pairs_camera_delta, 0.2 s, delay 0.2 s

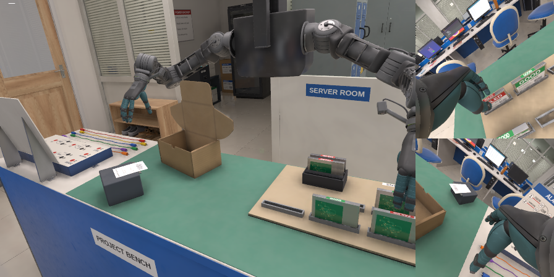R -282 -97 1137, 10 93 36, -56 36 -75, 96, tips 15 -12 123, 21 106 124, 4 106 125, -13 107 122. L 399 124 558, 10 92 38, 56 -36 74, 17, tips 15 -31 125, 24 -62 126, 6 -63 125, -10 -40 65. Base. Camera 465, -10 -93 -36

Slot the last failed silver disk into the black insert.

R: position x=+0 y=+0 z=+0 rotation rx=+0.0 ry=+0.0 rz=-0.1 | L: position x=+5 y=+9 z=-20 rotation rx=+0.1 ry=+0.2 rz=-0.5 thumb thumb_x=+0 thumb_y=+0 thumb_z=+0 index index_x=+0 index_y=-1 index_z=+0 middle middle_x=+0 middle_y=+0 middle_z=+0 ring ring_x=+0 ring_y=+0 ring_z=-1
